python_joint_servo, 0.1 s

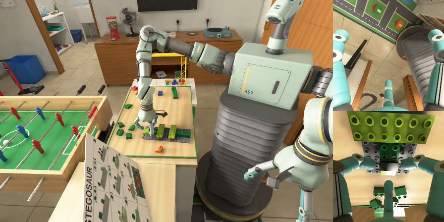R joints -40 117 7 117 -104 58 -153, 356 -451 36, 3 -5 -100, 100 -6 3, 48, tips 0 -32 133, 28 16 133, -27 16 132. L joints 111 26 -97 81 -110 117 -74, 530 137 261, 0 0 -100, 0 -100 0, 142, tips 0 82 147, 71 -41 147, -71 -41 147. Torso joints 291. Base. Camera 862 31 708, -64 -45 -62, -54 84 -5
right.servo_j([-0.695, 2.048, 0.114, 2.037, -1.820, 1.013, -2.677])
right.gripper.move(0.048)
right.move_thumb(0.000, -0.032, 0.133)
right.move_index(0.028, 0.016, 0.133)
right.move_middle(-0.027, 0.016, 0.132)
left.servo_j([1.943, 0.448, -1.701, 1.416, -1.925, 2.042, -1.294])
left.gripper.move(0.142)
left.move_thumb(0.000, 0.082, 0.147)
left.move_index(0.071, -0.041, 0.147)
left.move_middle(-0.071, -0.041, 0.147)
torso.move(0.291)
base.move(0.000, 0.000, 0.000)

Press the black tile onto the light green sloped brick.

right.servo_j([-0.639, 2.051, 0.095, 2.047, -1.790, 1.042, -2.710])
right.gripper.move(0.047)
right.move_middle(-0.027, 0.016, 0.133)
left.servo_j([1.943, 0.449, -1.701, 1.417, -1.925, 2.042, -1.294])
